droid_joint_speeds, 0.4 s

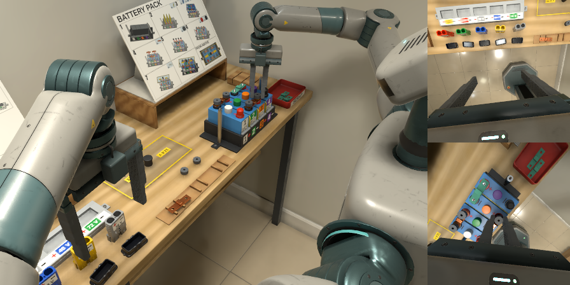R joints 106 69 -99 105 -82 95 -80, 540 -459 134, -1 0 -100, -90 -43 0, 24. L joints 124 56 -92 120 -60 102 -113, 451 287 292, 0 0 -100, 0 -100 0, 128. Torso joints 618. Base. Camera 81 565 803, 41 -67 -62, -85 -53 0

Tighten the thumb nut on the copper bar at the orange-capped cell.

[0.07, -0.01, -0.09, 0.00, 0.01, -0.02, 2.09, 1.00, 0.00, 0.00, 0.00, 0.00, 0.00, 0.00, 0.00, 0.00, 0.000, 0.000, 0.000, 0.000]
